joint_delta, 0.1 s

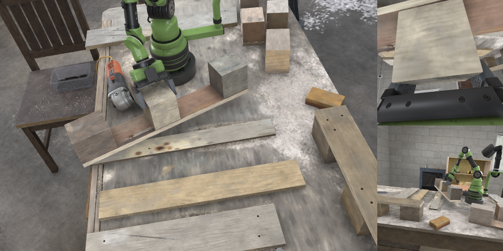R joints 22 28 135 105 27 22, 303 -50 157, 52 19 -83, -36 93 -1, 89. Camera 1136 49 921, -68 -2 -74, 11 99 -13

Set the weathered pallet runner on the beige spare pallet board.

R501470500461490550490
